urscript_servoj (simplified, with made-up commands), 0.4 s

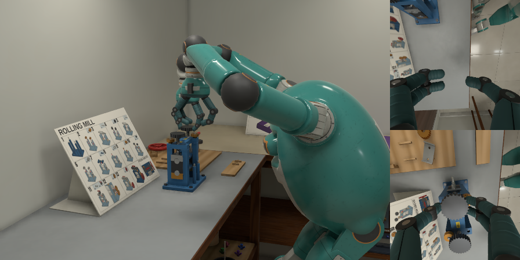R joints 139 60 -91 104 -63 88 90, 459 -96 1009, -1 -2 -100, -95 33 1, 42, tips 0 -32 145, 12 26 146, -12 28 146. L joints 125 79 -63 114 -61 107 -133, 410 209 1076, 0 1 -100, -93 36 1, 34, tips 0 26 130, 12 -25 130, -12 -25 130. Torso joints 393. Base. Camera 313 1593 1369, 7 -97 -22, -100 -7 -1
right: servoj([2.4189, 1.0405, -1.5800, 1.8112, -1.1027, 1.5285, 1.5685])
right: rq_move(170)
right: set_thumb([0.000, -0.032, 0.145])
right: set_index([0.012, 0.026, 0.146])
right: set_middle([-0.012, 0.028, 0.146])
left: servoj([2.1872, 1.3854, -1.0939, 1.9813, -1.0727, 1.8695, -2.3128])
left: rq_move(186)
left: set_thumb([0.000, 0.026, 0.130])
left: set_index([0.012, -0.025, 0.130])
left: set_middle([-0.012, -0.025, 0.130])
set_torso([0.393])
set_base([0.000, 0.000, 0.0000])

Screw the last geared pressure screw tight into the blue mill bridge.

right: servoj([2.5008, 1.0277, -1.6892, 1.8086, -1.0593, 1.4527, 2.5007])
right: rq_move(198)
right: set_thumb([0.000, -0.028, 0.145])
right: set_index([0.012, 0.023, 0.146])
right: set_middle([-0.012, 0.024, 0.146])
left: servoj([2.1842, 1.3872, -1.0944, 1.9790, -1.0748, 1.8684, -2.3180])
left: rq_move(185)
